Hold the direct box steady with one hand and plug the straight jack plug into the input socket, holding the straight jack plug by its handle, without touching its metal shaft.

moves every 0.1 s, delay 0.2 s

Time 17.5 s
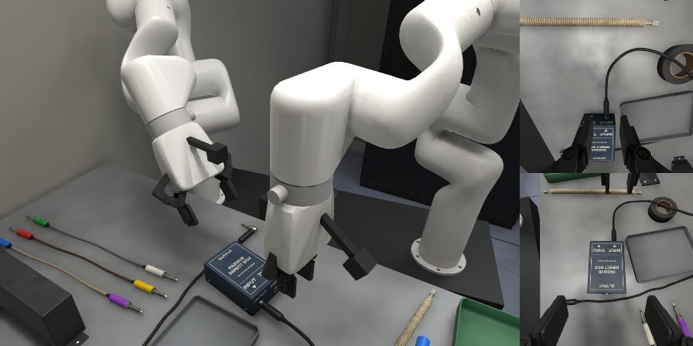C532 R478603380544581462434500425089e435535505 L512604343501600500434501425034e597527406

hold
hold
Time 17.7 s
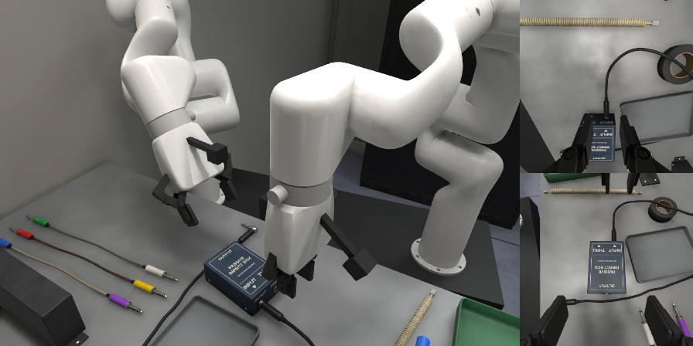C532 R478603380544581462434500425089e435535505 L512604343501600500433501425034e597527406

hold
hold
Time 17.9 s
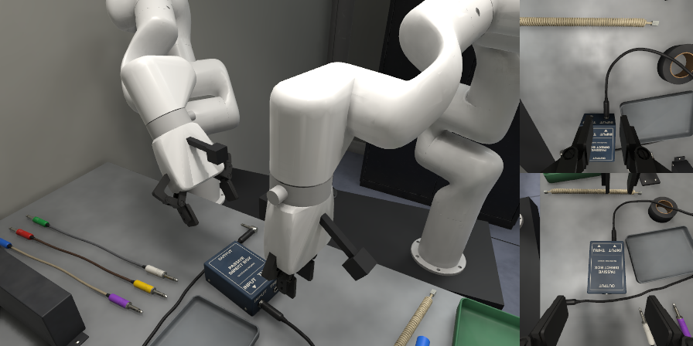C532 R478603380544581462434500425089e435535505 L512604343501600500433501425034e597527406

hold
hold
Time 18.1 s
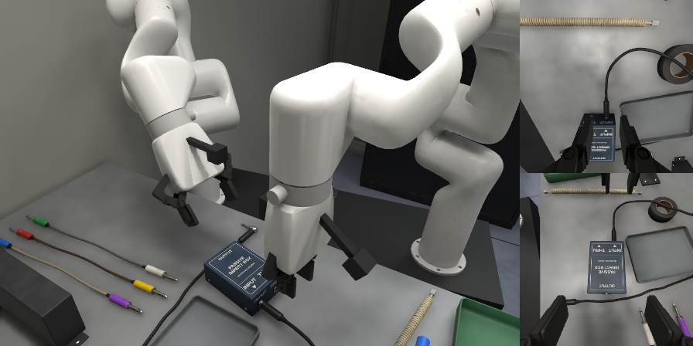C532 R478603380544581462434500425089e435535505 L512604343501600500433501425034e597527406

done
